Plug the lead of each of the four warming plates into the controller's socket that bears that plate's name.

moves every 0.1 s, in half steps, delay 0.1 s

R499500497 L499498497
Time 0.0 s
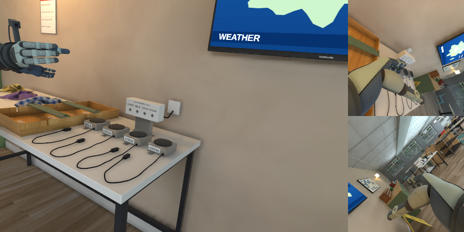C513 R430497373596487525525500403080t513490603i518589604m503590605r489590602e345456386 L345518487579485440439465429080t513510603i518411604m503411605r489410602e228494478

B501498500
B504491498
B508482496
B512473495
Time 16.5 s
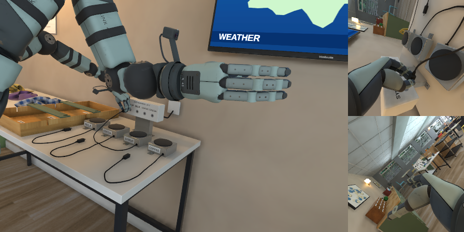C513 R531497325598487512512500401080t513490603i518589604m503590605r489590602e448456348 L440560505519592534413500550010t513472604i520450606m505450605r491463547e368490452

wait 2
L502496501
L504496506
L503496508
L503494508
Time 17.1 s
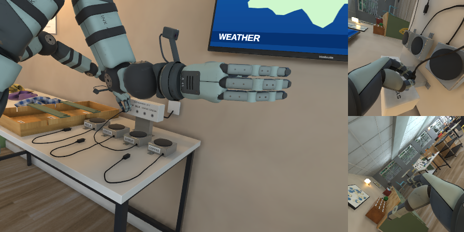C513 R531497325598487512512500401080t513490603i518589604m503590605r489590602e448456348 L441559505519592534413500550010t513472604i520450606m505450605r491463547e368491452

L505496509
L506498507
L505498509
L505498509
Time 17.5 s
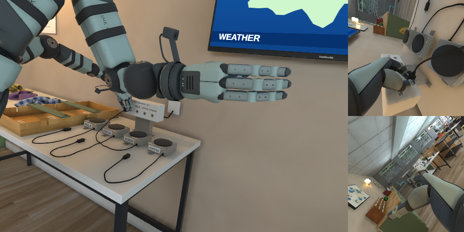C513 R531497325598487512512500401080t513490603i518589604m503590605r489590602e448456348 L442559508519592534413499550010t513472604i520450606m505450605r491463547e370494453

L506496507t501480493i498511496m500509496
L503496508503502499500t501478491i498512495m500510495
L501498507503504499500t501476490i498513495m499511495
L499500508501504498500
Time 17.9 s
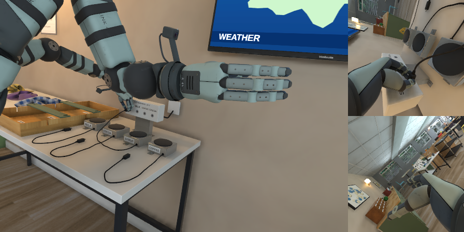C513 R531497325598487512512500401080t513490603i518589604m503590605r489590602e448456348 L443559509520592534414499551009t514472604i520450605m506450605r491463547e371497453

L499500508
L499498508i498514494
L499498508
hold
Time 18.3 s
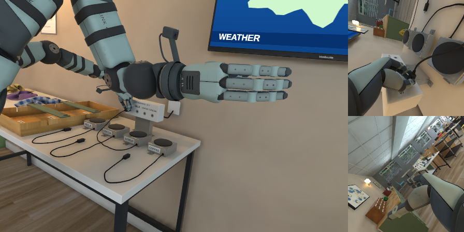C513 R531497324598487512512500401080t513490603i518589604m503590605r489590602e448456348 L443559509520592533415500553009t514472604i521450606m505450605r491463547e372499454

hold
L501498503502500501500t501473488i495514494m499513494
L503500499502502501500t501471486i495516493m499514493
L503500503503504499500
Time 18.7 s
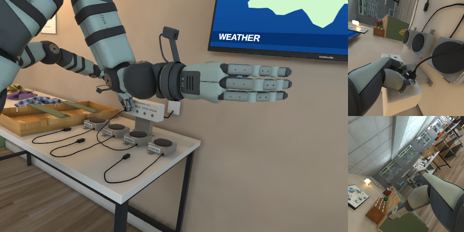C513 R531497325598487512512500401080t513490603i518589604m503590605r489590602e448456348 L443559509520592533415499553009t514472604i521450605m505450605r491463547e372499454

L504500512501504498500
L502498516
L500500515t500471486i498518492
L499500513
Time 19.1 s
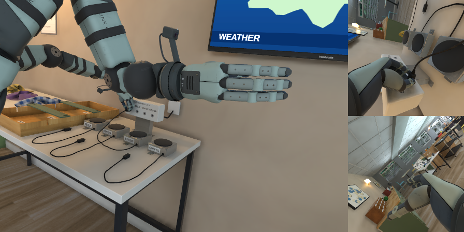C513 R531497324598487512512500401080t513490603i518589604m503590605r489590602e448456348 L444559510521592532417500556008t515471604i519449605m503451605r491463547e373502454

L499502513
L495502511
L495502511t497471485
hold
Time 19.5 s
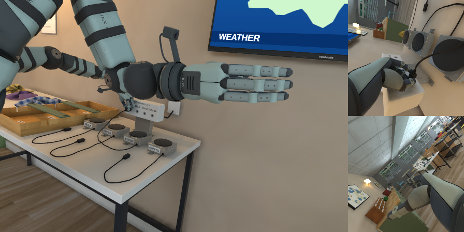C513 R531497324598487512512500401080t513490603i518589604m503590605r489590602e448456348 L444559510522592532417500556008t516472604i525450605m503451605r491463547e374504455

hold
L498500499t498484495i495509497m501507497
L498498490t500500501i499500500m500501500
L498498488t501500500i501499500m500499500
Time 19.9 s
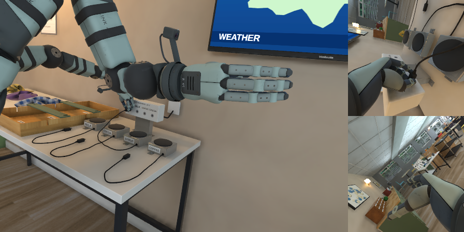C513 R531497325598487512512500401080t513490603i518589604m503590605r489590602e448456348 L444559510522592533417500555010t516474605i524450605m503451605r491463547e373501454

L496498490t500500499
Li501499500m500499500
L496494490t500500499i500499500m500499500
L495486487t500503500i500495500m499495500
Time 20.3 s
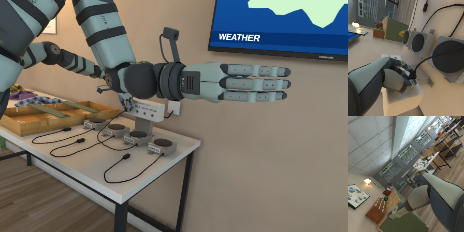C513 R531497325598487512512500401080t513490603i518589604m503590605r489590602e448456348 L444559509521592533417500555013t516475604i526448605m503449605r491463547e372499454

L490474483t499507500i498491500m500491500r500501504
L483458469t498509500i497490500m501490500r500503505
L474446454t498506500i497494500m502494500r500501505
L460448436t498503500i497498500m502497500r500501504
